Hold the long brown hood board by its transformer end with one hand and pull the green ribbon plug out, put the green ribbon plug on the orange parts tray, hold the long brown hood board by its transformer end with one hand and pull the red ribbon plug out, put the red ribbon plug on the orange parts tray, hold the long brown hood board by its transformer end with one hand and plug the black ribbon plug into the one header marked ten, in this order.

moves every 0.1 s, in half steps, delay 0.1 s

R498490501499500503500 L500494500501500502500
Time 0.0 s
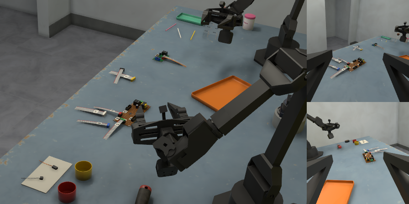C531 R568663642448509415415504553066 L515656500477507597597497523066

R491494501506500508500
R478502503516498516500
R457510504535494534500
R435518503554490553500
R418522504570484569500
R408524503579478579500
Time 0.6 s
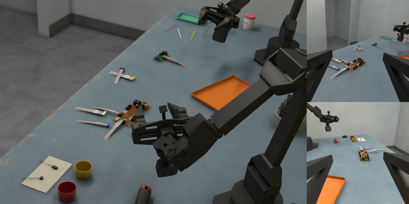C531 R564665642449514415414484549066 L515656500477507597597497523066

R405526501583472582500
R403526502583468582500
R403524502582464580500
R403524502582460580500
R402522501581454578500
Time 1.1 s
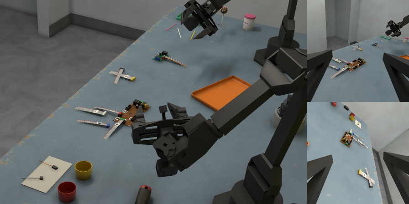C531 R547671643451533419435425509066 L515656500477507597597497523066

R401522499581450578463
R401522499581444578500
R401522499581440578500
R401520499579434575500
R401520496577430572500
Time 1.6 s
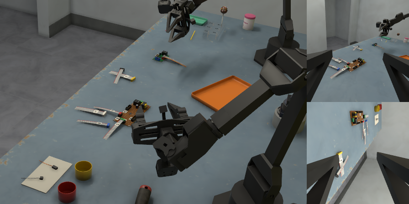C531 R529677643456552427487415448045 L515656500477507597597497523066

R401518496574426568500
R406520496572424565500
R407520494569420564500
R408520496567418561500
R408522496567414557500
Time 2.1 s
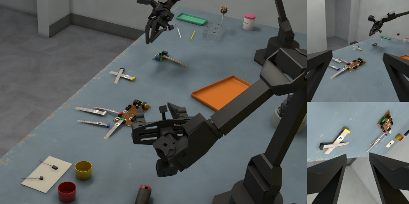C531 R511683643463568437551459425029 L515656500477507597597497523066

R408524496564410553500
R413528496561414548500
R420530496552420542500
R435532496540438531500
R452532496526458521500
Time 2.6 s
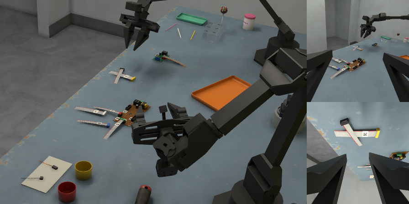C531 R495690643471581449592510462029 L515656500477507597597497523066

R471530496
R485524496
R494512494502496503500
R497500495
hold
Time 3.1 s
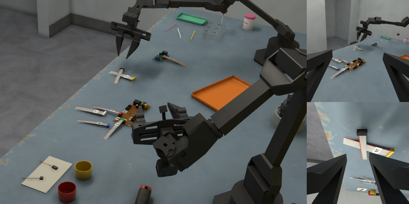C531 R489698643473585454596520481029 L515656500477507597597497523066

hold
R497490495
R497494495501498504500
R496502493503496505500
R497512492506494506500
R499520491506492506500
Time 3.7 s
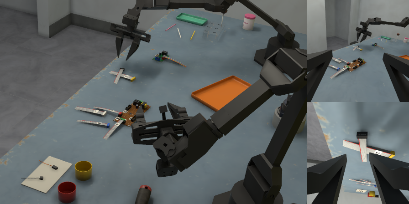C531 R489700643474585455596521482029 L515656500477507597597497523066

R498522489506492506500
R499524491506494506500
R499522491505496504500
R498518494
R497512495
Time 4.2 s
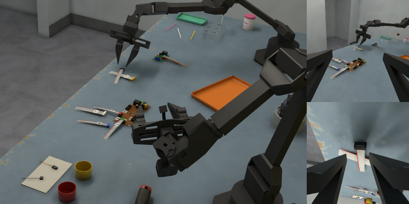C531 R489706642474587458596523487029 L515656500477507597597497523066

R497506495
R497500495
hold
hold
hold
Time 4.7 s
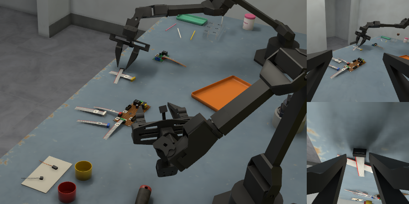C531 R489709642474587458597523488029 L515656500477507597597497523066

R498492497
R498494497
hold
hold
hold
R498490497499500503471
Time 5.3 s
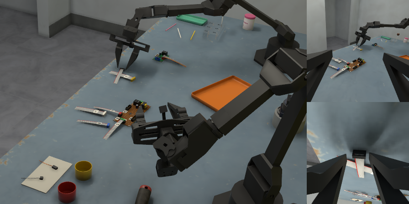C531 R489709642474587458597523488029 L515656500477507597597497523066

hold
hold
hold
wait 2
R494440492498500508500
R494396484498500511500
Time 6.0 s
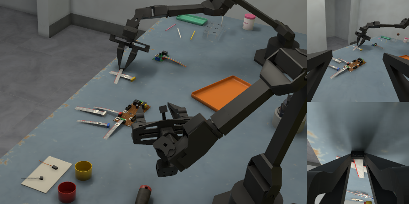C531 R489710642474587458597523487017 L515656500477507597597497523066

R509368463497502509500
R526346437496502508500
R541342403496504508500
R557356380494504506500
R566380365493504504500
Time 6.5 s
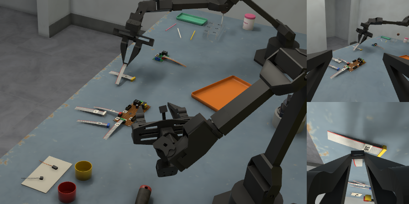C531 R494699634475587458597520484016 L515656500477507597597497523066

R570396357493504504500
R572410356492504506500
R572424356493504504500
R571450354492504503500
R570474352493504500500
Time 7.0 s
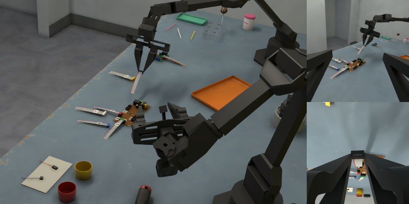C531 R508694608478588458597514480016 L515656500477507597597497523066

R571486354492504498500
R570498357492504498500
R567520369493502497500
R556540386493502497500
R544550415496502498500
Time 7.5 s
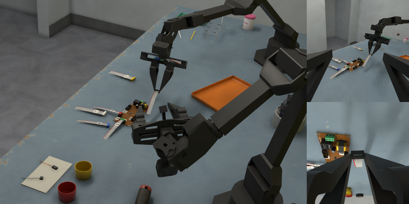C531 R522697583481588456597509477016 L515656500477507597597497523066

R533552445498502497500
R521544469499500498500
R512538485
R504528492
R501518494498498501500
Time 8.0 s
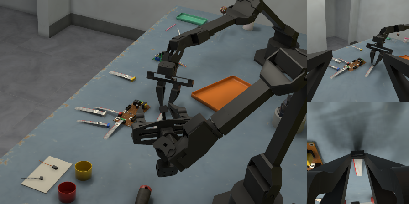C531 R527708574483588456597507476016 L515656500477507597597497523066

hold
hold
R502506499
hold
hold
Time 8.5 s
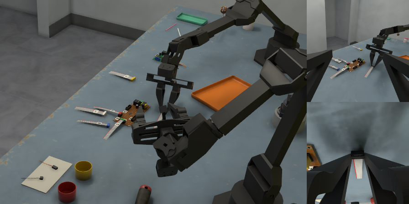C531 R527709574483588455597507477016 L515656500477507597597497523066

R501486497498500501500
R498470494498500504511
R497466495 L497494499
R498466494496500505500
hold
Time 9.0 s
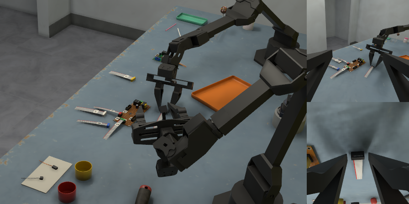C531 R527709574483588456597507477027 L515656500477507597597497523066

hold
R496462491
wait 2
R489434495491502508500 L492504513491502504500
R486406500486504512500 L484516530480506506500
R477374506479508516500 L472536562461512509500
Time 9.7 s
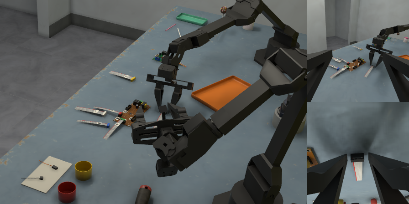C531 R527710574483588456597507477027 L515657501477509597597497523066

R466342513471512522527 L462552590446520512500
R445334525462516526500 L455564612435526514500
R426352537456520524500 L452570623431532515461
R416414547457520519500 L451570629429536516500
R415476549461520514500 L452568630431538515500
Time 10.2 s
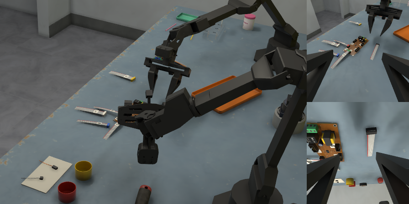C531 R521697578473578444594510468051 L508669518490544589599509507059

R428506540469516511500 L452568633433540516500
R448520530477514508500 L452568633435544514500
R469528518 L453568632436548512500
R484518508 L455568631436550509500
L460566620442546507500
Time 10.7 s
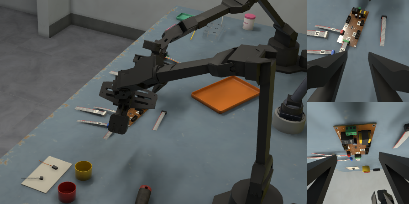C531 R510700584464567435591509459054 L499683542507578562596511475027

R494496502 L466562604453540505500
L472554581467528505500
L478546558481518503500
L488536532491508501500
L498528516497504499500
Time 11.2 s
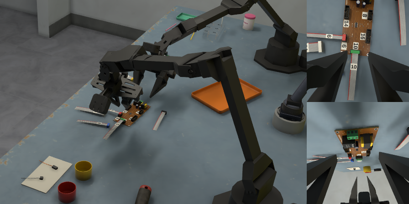C531 R510701584464567435590508458054 L494696559517592536588502453027

L502514506
hold
hold
hold
R491490489498500504500 L502502503501502502500
R486490478497500507500 L503508505
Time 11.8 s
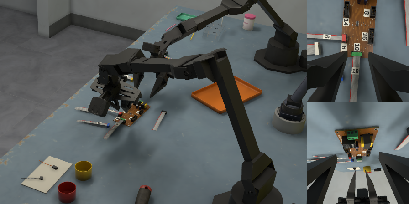C531 R510701584464567435590508458054 L494699559518592534588501452027

R481494467497500509500 L504514507502504503500
R479496461 L503518508
R482500466 L503518508
R488504474497500507494 L502516506
R494508484499500506500
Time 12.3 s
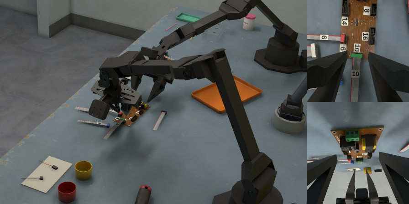C531 R508704581463566435590510458054 L494702560517592534587502451027

R499510491499500503500
R498506494
R498500494
hold
hold
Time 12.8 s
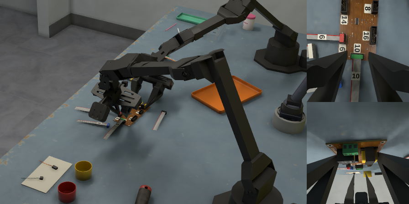C531 R508709579463567435590510458048 L494704560517592534587502451027

hold
R497488495497500502485
hold
hold
hold
R498488497499500503500
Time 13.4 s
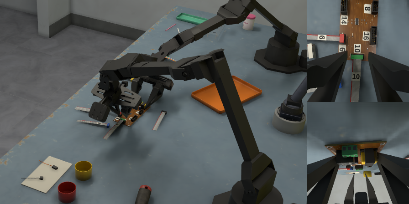C531 R508709579463566435590510459045 L494704560517592534587502451027

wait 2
R504512502502500499500 L499500503501500502500
R510536508506498494500 L498506501
R518560512509498492500 L497510499
R524580515511496488500 L497510499502500503500
R526586517513496487500 L497506499
hold
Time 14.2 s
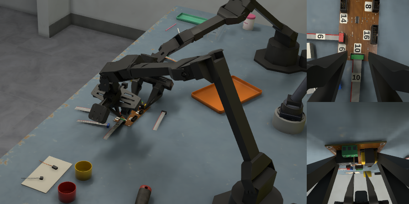C531 R508709579463566435590510459045 L494705560517592534587502451027

hold
hold
hold
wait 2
L497494502501498502473
hold
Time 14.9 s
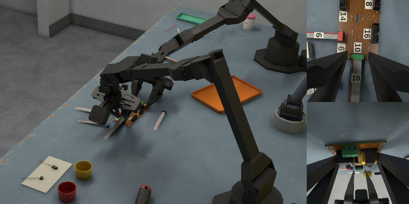C531 R508709579463566435590510459045 L494706560516592534587503451025

hold
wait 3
L493488504501498497500
L490480507498498494500
R526586517 L487474509496498491500
L488464511499498491500
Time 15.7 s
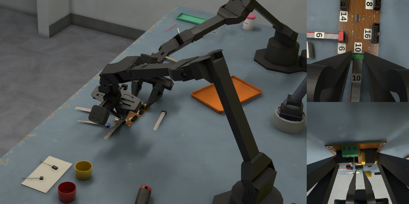C531 R508709579463566435591510459045 L494706560517592534587501451016

L489448512507500503500
L493432514518500519500
L493430514524500532500
L493428514527500537500
L489440512521498527500
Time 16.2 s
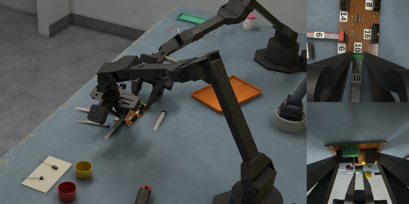C531 R508709579463566435591510459045 L494706560518592534587500451016

L485454510509498511500
L483456511501498494500
L486456512494498484500
L485464510494498484500
L488466511500498493500
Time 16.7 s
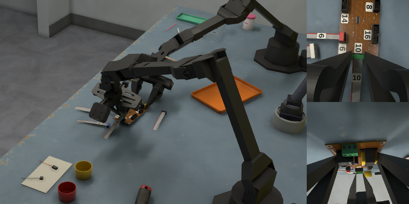C531 R508709579463566435590510458046 L494704560517592534587502451016

L491454511511498509500
L494442513519500526500
L494438513524500532500
L494430513523500535500
hold
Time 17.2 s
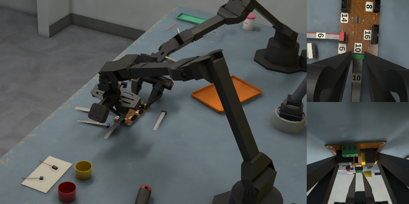C531 R508709579463566435590510459046 L494705560516592535587504451016

hold
L493434514514500514500
hold
hold
L508438509
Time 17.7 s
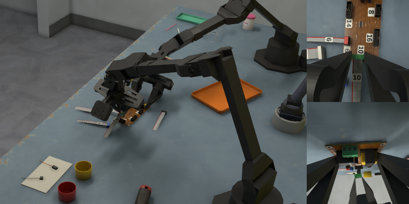C531 R508709580463566435590510459046 L494702561508591540587514452016

L523424513507498507500
L555414521
L585412527
L615420536
L633428544507502507500
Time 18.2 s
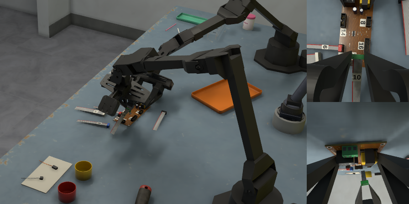C531 R508709580463566435590510459046 L500697562508591540587514453016

L643438552508506504500
L645448555508510504500
L643466563504516502500
L639482571502524499500
L637486579501532497500
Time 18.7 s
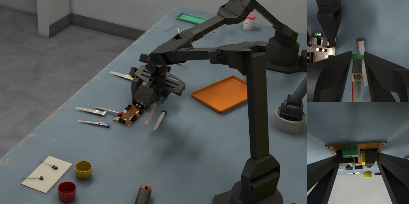C531 R508709580463566435590510459046 L526693571510591539586513450016

L634486586501536497500
L631492593498540497500
L628492598498540497500
L625496604498542497500
L623500608497542495500
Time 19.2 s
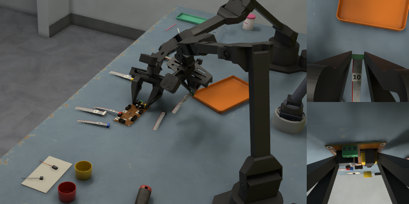C531 R508709580463566435590510459046 L551692586520592534572510431016

L619506610496542498500
L613514608496542498500
L598522600496538498500
L583530589499532498500
L560534568499524498500
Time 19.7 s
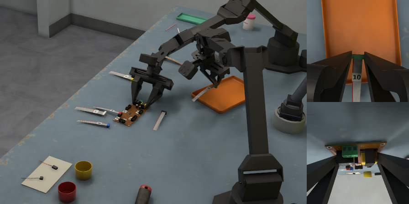C531 R508709580463566435590510459046 L573696606530592524552505414016

L542536549502516499500
L526536528502510499500
L514536514500504500500
L508526509
L506514508
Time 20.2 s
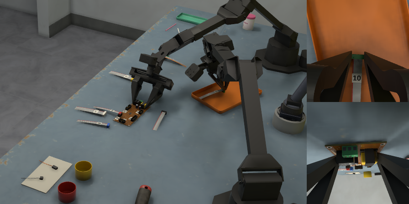C531 R508709580463566435590510459046 L581706614533593517542502409016

hold
hold
hold
hold
L502492503502502499500
L503478505504502499511
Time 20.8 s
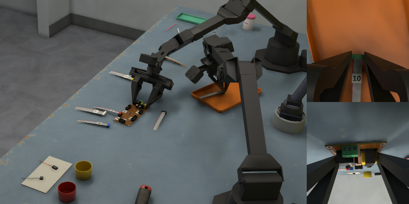C531 R508709580463566435590510459046 L581707615533592518542503409016

L503476505
hold
hold
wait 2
L496450501511508505500
L488428489516518509500
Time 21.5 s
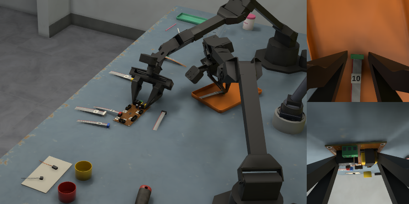C531 R508709580463566435590510459046 L581707615534592518542502409027

L478410467524540518500
L470384448535562527500
L462382429540582536500
L460396414541594540500
L456414405539602544500
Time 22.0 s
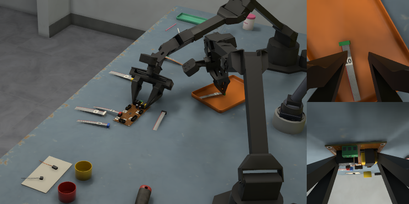C531 R508709580463566435590510459046 L577700603526595517498518402027

L451428401536604543500
L443436401532606544500
L439440401530606545500
L432446406526608545500
L426450407523608545500
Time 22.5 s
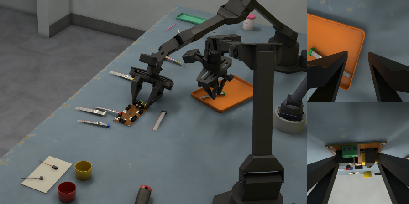C531 R508709580463566435591510459046 L568696585514597518433522429027

L418454413518610545500
L410456418517612547500
L402458428512614547500
L396464437509614549500
L388482447502614547500
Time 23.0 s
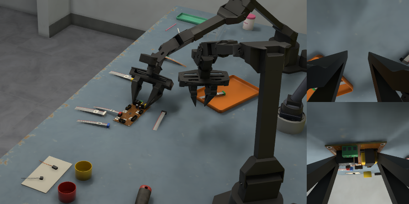C531 R508709580463566435591510459045 L553694568500598519400500501027

L382498461494614545500
L377496478491612544500
L374488495492610546500
L373488508489606545500
L370490514487606545500
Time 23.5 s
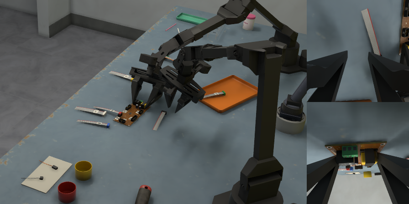C531 R508709580463566435591510459045 L531695562486597519435477572027

L372492521482604545500
L374496524479604545500
L376496527475604545500
L379498531474600544500
L387502532473588539500
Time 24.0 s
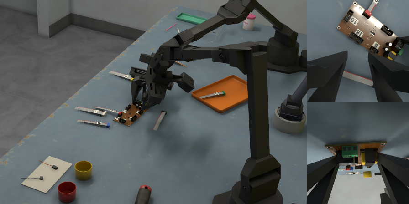C531 R508709580463566435591510459045 L508696564472594520508482598027

L400508531479572533500
L421514526485548524500
L444518521494528516500
L468520509498512508500
L485520503499506503500
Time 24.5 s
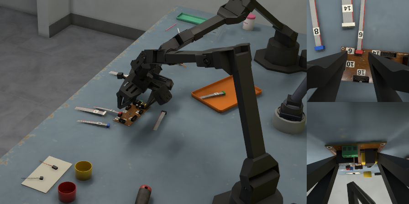C531 R508709580463566435591510459045 L493700568465592519548500588027

L493510500
hold
hold
hold
L501500504
L503504508501502502500
